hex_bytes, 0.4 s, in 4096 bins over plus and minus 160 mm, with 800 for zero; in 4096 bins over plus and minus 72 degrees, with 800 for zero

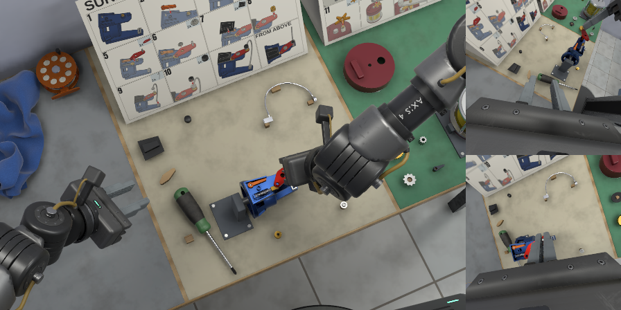R 105 1203 385, -26 89 36, 94 15 32, 4. L -179 1160 307, 53 71 47, 66 0 -75, 30. Base. Camera 1372, -1 95 31, 100 1 0

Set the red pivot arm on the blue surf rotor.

7FA7FF812804801808FFD800800800800800800BA6800800800
